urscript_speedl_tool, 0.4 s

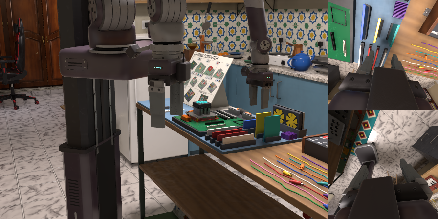R 5 217 839, 0 100 0, -38 0 -92, 94. L 355 349 1514, 0 100 0, 49 0 -87, 51. Base. Camera 512, 0 24 97, 100 1 0

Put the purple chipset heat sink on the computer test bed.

speedl(in_tool([-0.003, -0.002, -0.002, 0.00, 0.00, 0.00]), a=5) # right
rq_move(0) # right
speedl(in_tool([0.069, 0.015, 0.026, 0.00, 0.00, 0.00]), a=5) # left
rq_move(118) # left
set_base([0.000, 0.000, 0.000])
